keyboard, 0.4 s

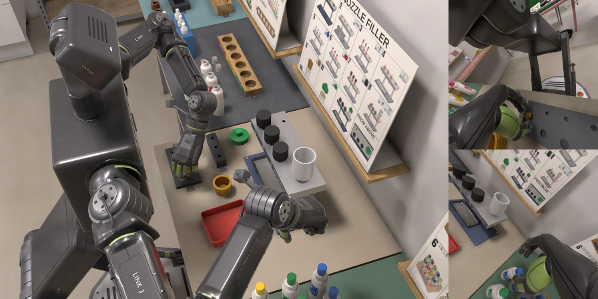R 115 894 570, -1 100 0, 81 1 59, 45, tips 15 17 124, 24 77 125, 7 77 125, -10 40 65, -21 39 59. L -173 1105 926, -1 100 0, 48 0 88, 23, tips 15 -27 124, 24 -65 126, 6 -65 126, -10 -40 66, -22 -39 59. Base. Camera 1151, -4 74 67, 100 5 0

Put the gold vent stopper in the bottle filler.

L> f10 w1 x15 thumb 0 -4 0 index 0 7 0 middle 0 6 0
